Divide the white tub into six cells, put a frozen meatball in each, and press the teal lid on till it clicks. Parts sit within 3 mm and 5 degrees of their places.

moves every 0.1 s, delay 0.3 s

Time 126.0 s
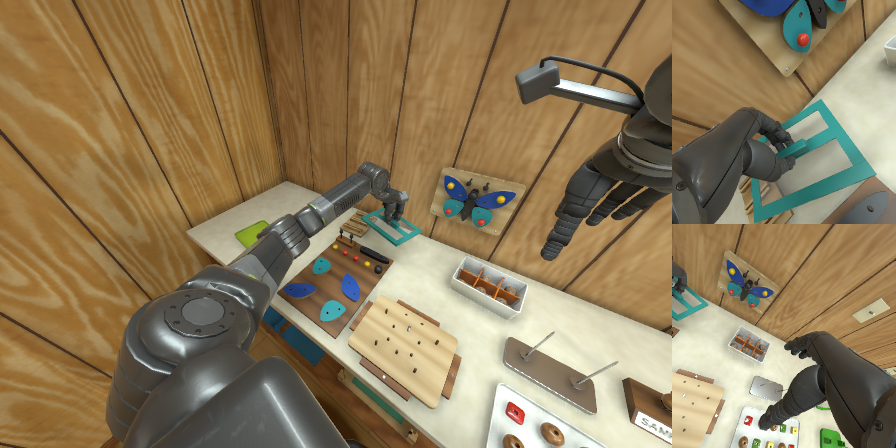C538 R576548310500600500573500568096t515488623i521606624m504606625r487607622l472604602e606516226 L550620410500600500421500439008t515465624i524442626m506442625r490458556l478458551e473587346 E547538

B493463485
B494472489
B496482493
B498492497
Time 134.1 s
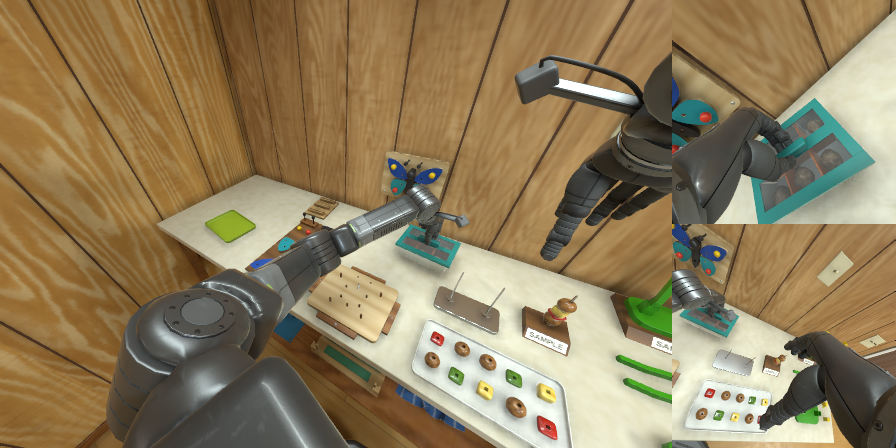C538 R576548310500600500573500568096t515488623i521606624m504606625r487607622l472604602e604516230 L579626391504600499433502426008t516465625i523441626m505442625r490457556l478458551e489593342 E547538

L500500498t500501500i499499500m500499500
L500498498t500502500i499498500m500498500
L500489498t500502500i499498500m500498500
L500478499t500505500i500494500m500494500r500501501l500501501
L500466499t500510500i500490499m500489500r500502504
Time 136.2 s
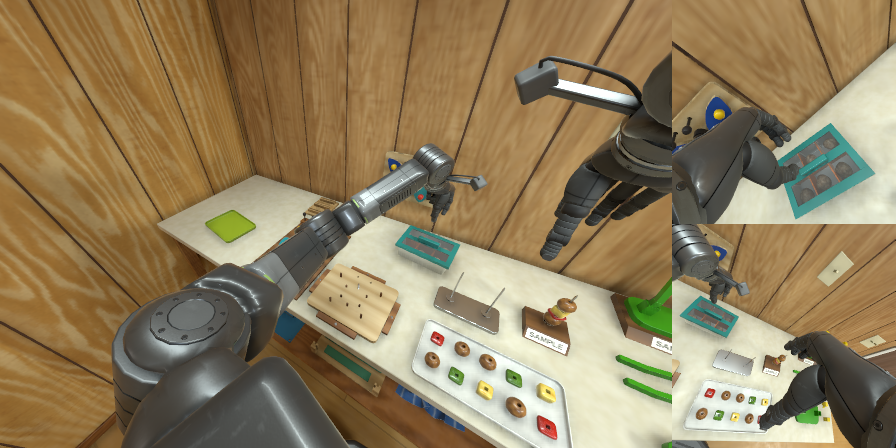C538 R576548310500600500573500568096t515488623i521606624m504606625r487607622l472604602e604516230 L579600391504600499433502426034t515478625i523429625m506429625r490460566l479461559e493582346 E547538

hold
hold
hold
hold
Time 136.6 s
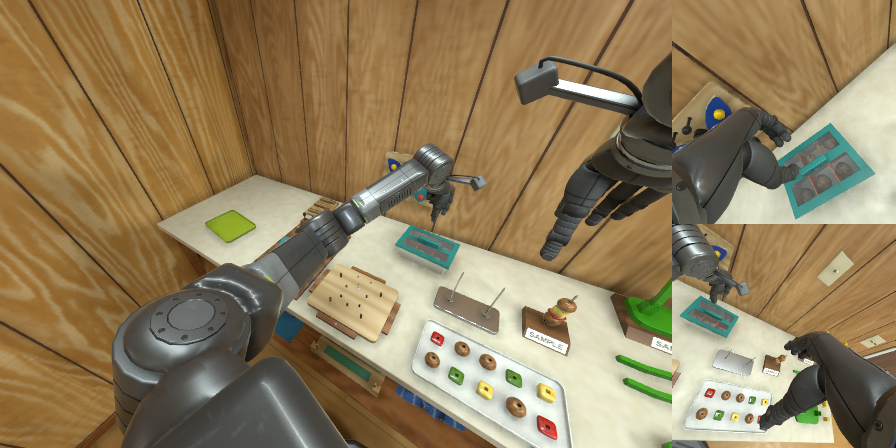C538 R576548310500600500573500568096t515488623i521606624m504606625r487607622l472604602e604516230 L579600391504600499433502426034t515478625i523429625m506429625r490460566l479461559e493582346 E547538

done
